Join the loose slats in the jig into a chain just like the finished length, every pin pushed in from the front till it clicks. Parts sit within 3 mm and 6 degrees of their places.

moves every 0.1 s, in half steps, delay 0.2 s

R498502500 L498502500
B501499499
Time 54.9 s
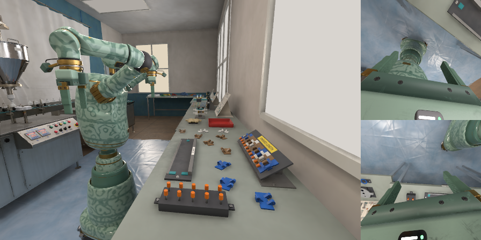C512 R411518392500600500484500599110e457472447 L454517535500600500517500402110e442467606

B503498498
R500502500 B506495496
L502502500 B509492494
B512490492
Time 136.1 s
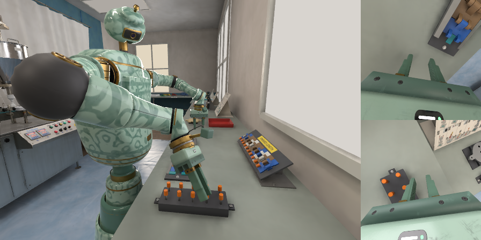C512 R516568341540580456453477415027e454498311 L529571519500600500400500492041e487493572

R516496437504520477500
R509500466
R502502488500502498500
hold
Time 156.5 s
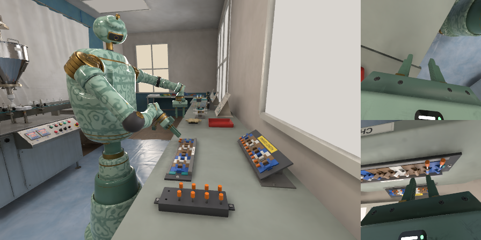C512 R498572485569571487504514599027e450535421 L499560567500600500400500492041e452492620

R502500372435452523500e507432404
R502500372437452524500e500428409
R502500370437452526500e492426412
R502498370438450528500e483424418
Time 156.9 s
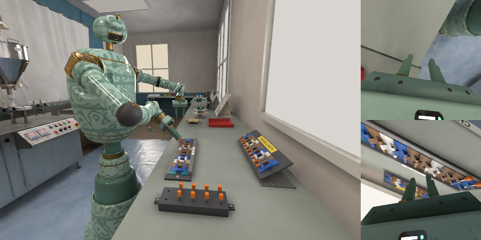C512 R498569459565572477468554578027e453522400 L499560567500600500400500492041e452492620

R502498372438450530500e476426425
R502498372440452532500e469430432
R500498372443452533500e462436437
R500498372443452535500e459440444
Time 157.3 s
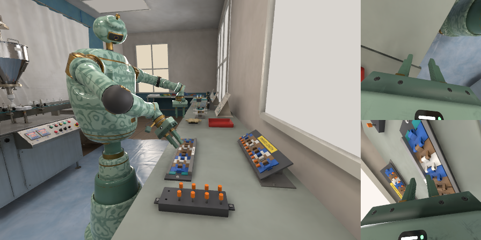C512 R498568432561572468435569532027e449507383 L499560567500600500400500492041e452492620

R500498372443452537500e456444450
R502498374443452539500e455450457
R502496374446450541500e454454463
R500500374448452541500e450466465
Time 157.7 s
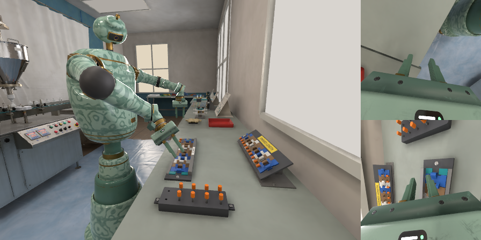C512 R498568405555572458417552480027e441494371 L499560567500600500400500492041e452492620

R501502376454456540500e449484472
R500512397465466532500
R501522429480482517500
R500522462493492505500
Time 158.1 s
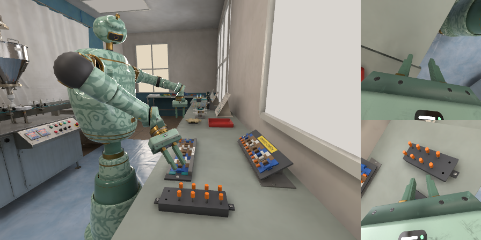C512 R498567379549571450421512440027e430487364 L499560567500600500400500492041e452492620

R500514486
hold
hold
hold
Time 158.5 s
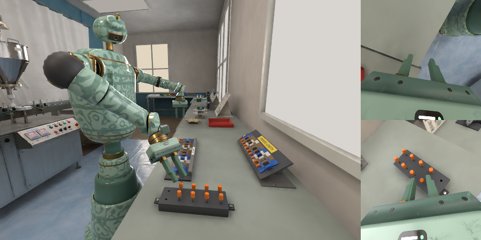C512 R498571369548571448427500432027e427488362 L499560567500600500400500492041e452492620

R500512500498502500500
R500524498
R500528498
R500524500
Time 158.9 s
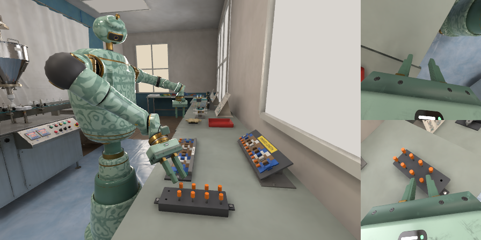C512 R498572369548571448426500433027e428488362 L499560567500600500400500492041e452492620

R498518500
R498512502502500500473
hold
R500502500500500500500
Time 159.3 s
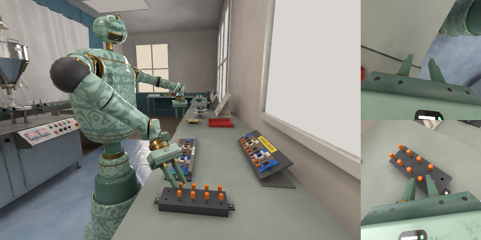C512 R498576368548571447426500433024e430491364 L499560567500600500400500492041e452492620

hold
R500500500
R500488500
R500474498
R500454500
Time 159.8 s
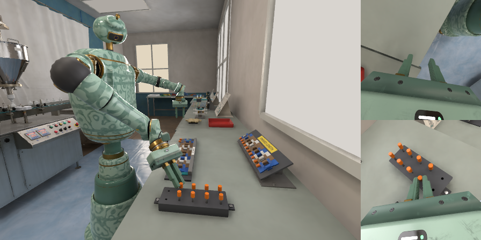C512 R498576369548571448426500433011e430491364 L499560567500600500400500492041e452492620

R499442504
R496434529507506493500
R493436558516516485500e495482497
R490464589530530473500e519494507
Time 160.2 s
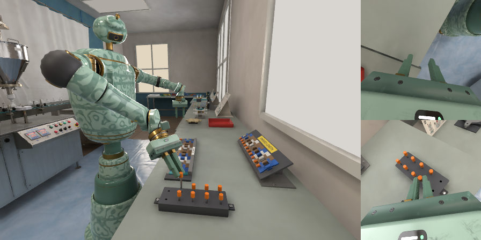C512 R498566369548571448426501433011e426487362 L499560567500600500400500492041e452492620

R487496609545542463500
R486514618552548457500
R486518618554550459500
R487518620555550461500
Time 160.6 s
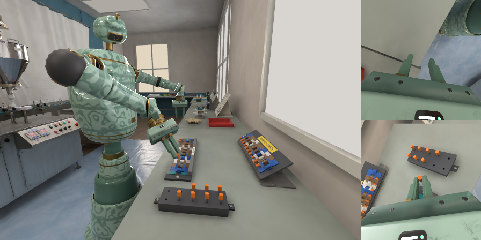C512 R496560389552572454416533456011e428486362 L499560567500600500400500492041e452492620

R487518620557550463500e551548542
R489518619559550464500e548554547
R488518617559548466500e543560552
R486518618560548468500
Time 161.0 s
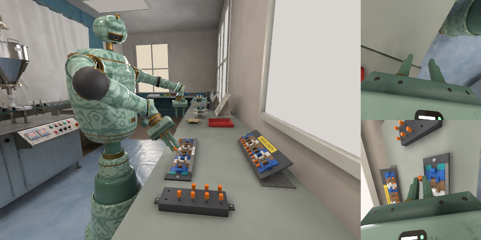C512 R494563413558572462423564506011e439496370 L499560567500600500400500492041e452492620

R486516618560550470500
R485516620562550472500
R487516620563550474500e512582577
R486516618565550476500e503578581
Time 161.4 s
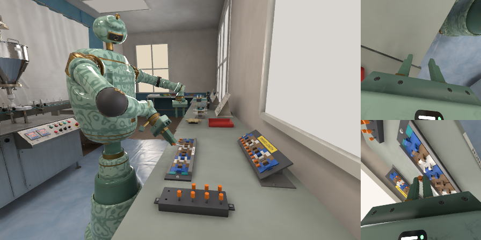C512 R491566438563573472450565558011e446511382 L499560567500600500400500492041e452492620

R486516618565550477500e491578584
R486518618566548479500e482576588
R488522615564546482500e480568588
R494540602552538486500e485550581
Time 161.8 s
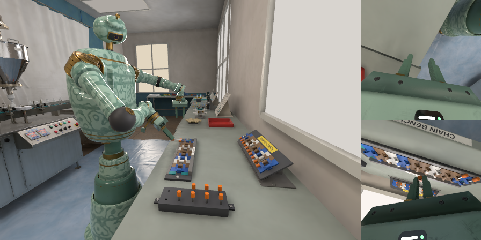C512 R489569463567572481488535593011e447528399 L499560567500600500400500492041e452492620

R501558585537526490500e493530568
R508560551521512495500e502510538
R509550519e506498511
R508530499
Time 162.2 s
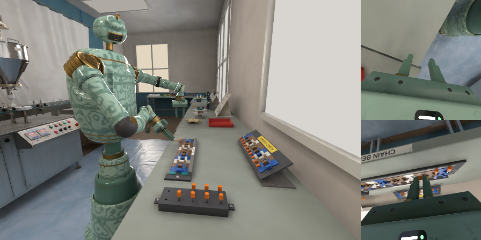C512 R488578484570571488514503599011e444539417 L499560567500600500400500492041e452492620

hold
hold
hold
R502502500500500502500
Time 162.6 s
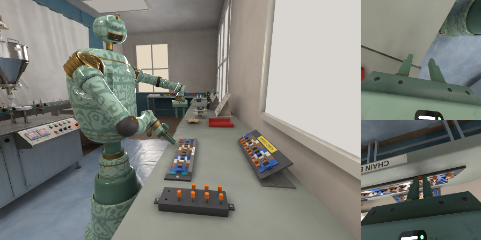C512 R490583484570571490514501599011e444539419 L499560567500600500400500492041e452492620

R504504499
R510504498500498502500
R514502498
R518500497
R518500497
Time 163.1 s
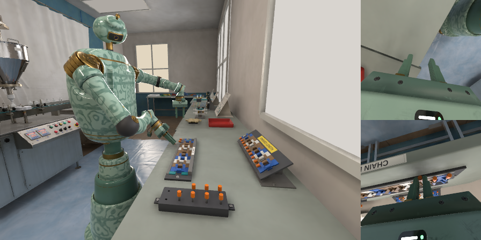C512 R491583484569571490514501599011e445539418 L499560567500600500400500492041e452492620

R518502497
R518502497
R520502497
R517502495
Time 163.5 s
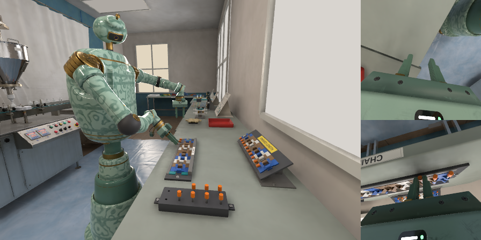C512 R494583484569572490513501599011e447537418 L499560567500600500400500492041e452492620

R515502496
Re508494501
hold
hold
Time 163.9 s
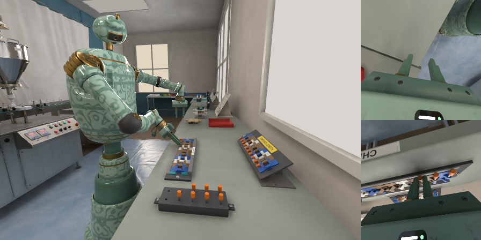C512 R497583483569572490513501599011e448536418 L498560567500600500400500492041e452492620

R506502497500500498516
hold
hold
hold
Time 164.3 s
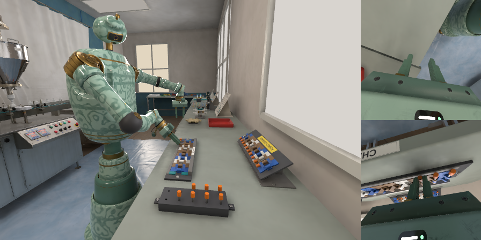C512 R497583483569572490513501599015e449536418 L498560567500600500400500492041e452492620

R496496499498500500500
R491466493
R487438482492496501500e501492480
R489438443473480506500e509472452
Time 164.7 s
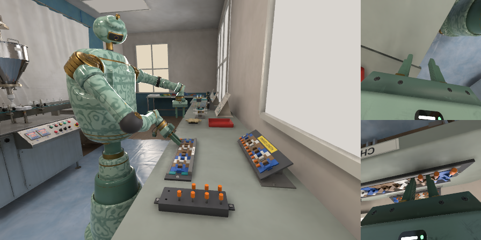C512 R498583483569571490513501599027e449535418 L499560567500600500400500492041e452492620

R493452404453464511500e514454423
R497474381442456515500e512440407
R502490372436452516500e507430406
R504498372434450519500e500422409
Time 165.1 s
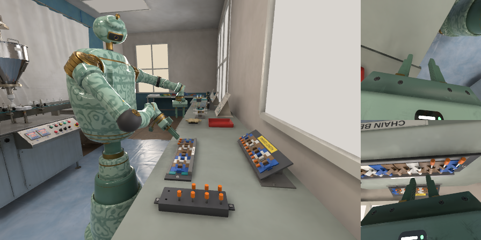C512 R496571472568572486499519598027e450530408 L499560567500600500400500492041e452492620

R502500372435450523500e490422414
R502498370437452524500e481422420
R502498370437452526500e474424425
R502498370440452528500e467426432
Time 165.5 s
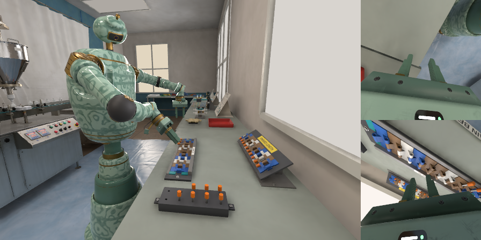C512 R496569446564573477462557573027e450515389 L499560567500600500400500492041e452492620

R502498372440452530500e462432437
R502498372440450532500e457438444
R502498372443450533500e452444451
R502496372443450535500e451446457
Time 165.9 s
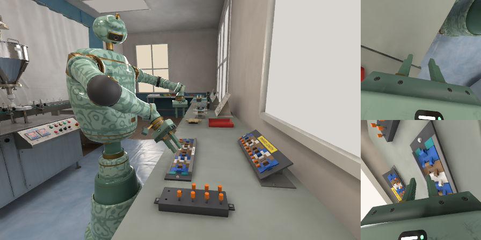C512 R496568418560573467431568526027e443500374 L499560567500600500400500492041e452492620

R502496372443452537500
R502496374445452539500
R502498372448452541500e445480472
R500500374450454540500e444498477
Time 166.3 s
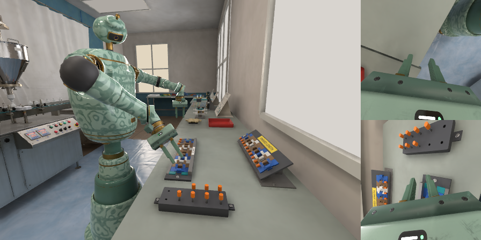C512 R497567392554573457416547473027e433489365 L499560567500600500400500492041e452492620

R500506383457460535500
R500516411472474525500
R501524445485488510500
R500520476494496503500
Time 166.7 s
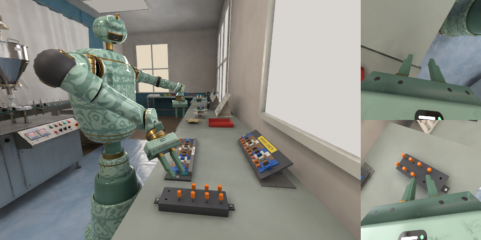C512 R497567366549571449423508437027e422486360 L499560567500600500400500492041e452492620

hold
hold
hold
R498514502
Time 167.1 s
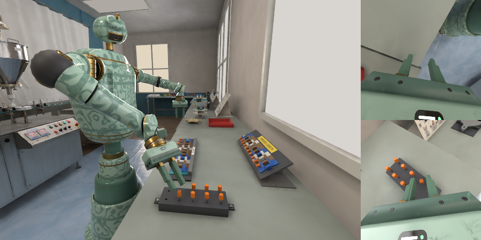C512 R497570358548571448426500433027e421487360 L499560567500600500400500492041e452492620

R498526502
R498530500
R500526500
R500518502
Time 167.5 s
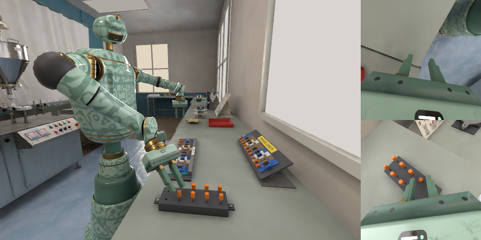C512 R497574358548570447426500433027e422488360 L499560567500600500400500492041e452492620

R500510500500500500474
R500506500
hold
hold
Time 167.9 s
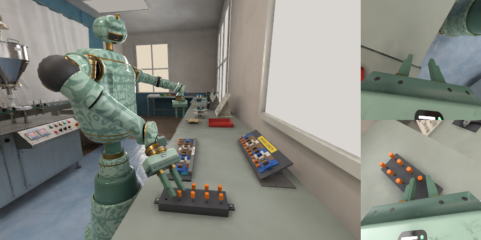C512 R497577358548570447426500433013e424490361 L499560567500600500400500492041e452492620

R498500500
R498488500
R500474500
R500454500
R499442504502502500500
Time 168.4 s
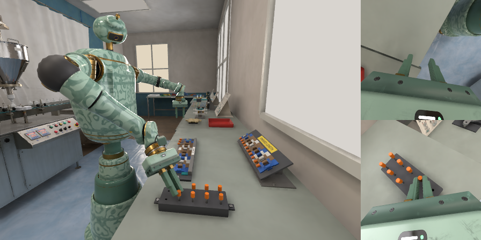C512 R497576359548570448426500433011e424489361 L499560567500600500400500492041e452492620

R496432529507506493500
R493436558516516485500
R490464589530530473500
R489496609545542463500e526508508
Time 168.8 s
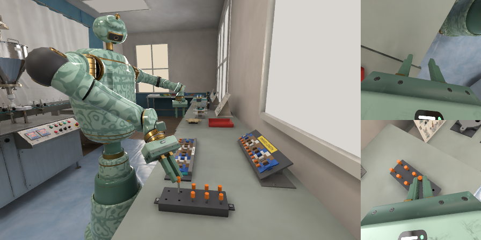C512 R496564361548571448425503434011e418485359 L499560567500600500400500492041e452492620

R487514620552548457500e539518514
R487518620554548459500e544530519
R487518620557548461500e548534525
R487520620557550463500
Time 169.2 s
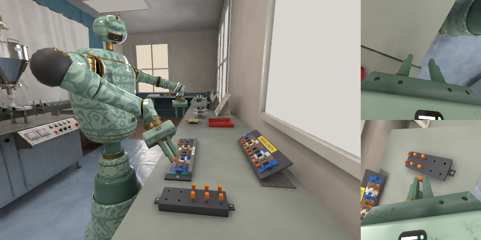C512 R494560382553572455416538462011e422487360 L499560567500600500400500492041e452492620

R487518620557550465500
R485518620559550466500
R486516618562550468500
R487516620562550470500e539570555
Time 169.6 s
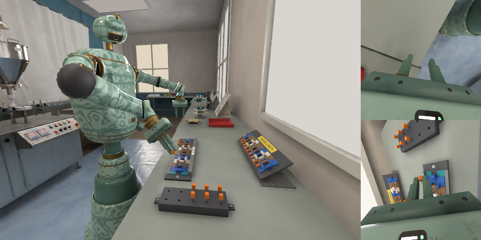C512 R492563407558572463426566512011e433496366 L499560567500600500400500492041e452492620

R487516620562548472500e534574561
R486516618563548474500e525580567
R486516618563550478500e514586573
R486516618565550477500e503588581
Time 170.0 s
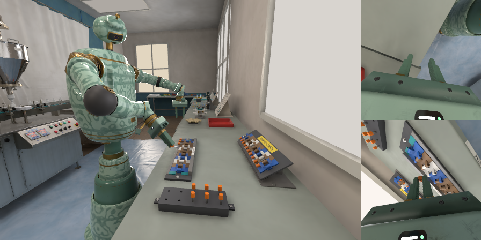C512 R489566432564572473455563563011e441511378 L499560567500600500400500492041e452492620

R486518618566548479500e491586584
R486522616564546482500e486578587
R494540604553538488500e489560583
R502558587537526490500e495540570
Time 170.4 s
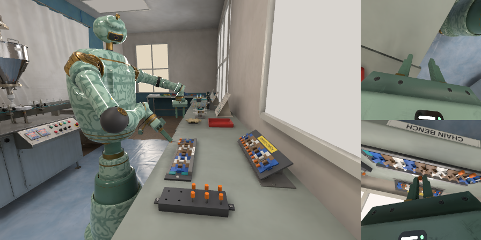C512 R487570457568572483492530595011e442530395 L499560567500600500400500492041e452492620

R508560549519512495500
R509550517
R506530499
hold
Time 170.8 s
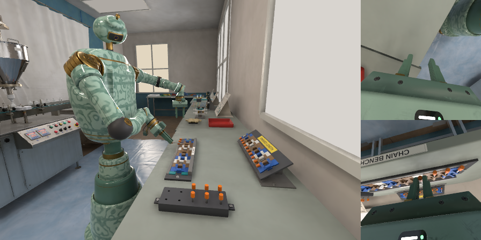C512 R487579475570571488514502599011e441539409 L499560567500600500400500492041e452492620

hold
hold
R504502499
R508504499
